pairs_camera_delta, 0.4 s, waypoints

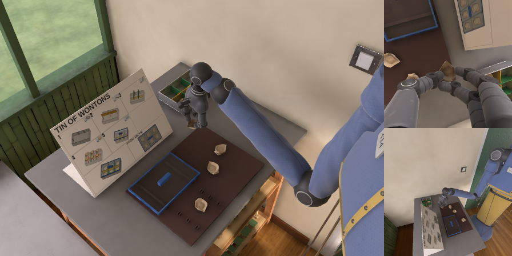R 10 -30 1436, -8 56 82, -48 -74 46, 4, tips 0 -21 177, 15 22 179, -15 -10 161. Base. Camera 1171, 0 -67 -74

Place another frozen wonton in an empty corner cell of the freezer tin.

position x=+10 y=-74 z=+67 rotation rx=-1.5 ry=+18.8 rz=+39.1 grip=-4 thumb thumb_x=+0 thumb_y=+8 thumb_z=-3 index index_x=+0 index_y=-12 index_z=-5 middle middle_x=+0 middle_y=-1 middle_z=+0 | base forward=+0 left=+0 turn_left=+0.1
